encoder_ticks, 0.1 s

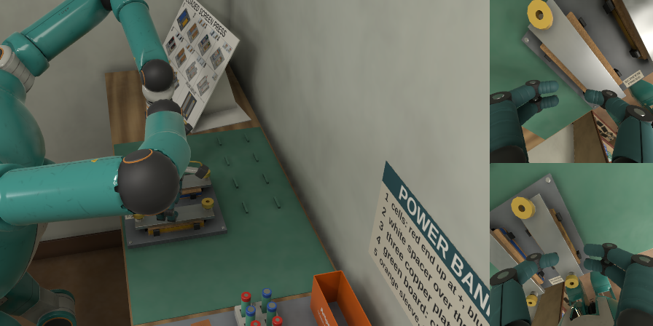R joints 127 61 -91 121 -77 76 17, 412 -93 901, 0 1 -100, -39 -92 -1, 32, tips 0 -25 129, 12 24 130, -12 24 131. L joints 137 59 -104 119 -72 67 -54, 417 93 899, -1 0 -100, -71 -71 1, 34, tips 0 26 130, 12 -25 131, -12 -25 131. Torso joints 395. Base. Camera 331 -1036 1690, 20 79 -58, 97 -24 1
3487,2740,1011,3424,1169,2910,2243,32,0,-25,129,12,24,130,-12,24,131,3603,2720,862,3405,1230,2816,1429,34,0,26,130,12,-25,131,-12,-25,131,395,0,0,2048

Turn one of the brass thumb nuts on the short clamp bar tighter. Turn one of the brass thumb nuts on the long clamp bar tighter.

3476,2735,1035,3465,1162,2917,2010,32,0,-25,129,12,24,130,-12,24,130,3619,2696,828,3351,1250,2802,1670,33,0,25,130,12,-25,131,-12,-24,131,395,0,0,2048
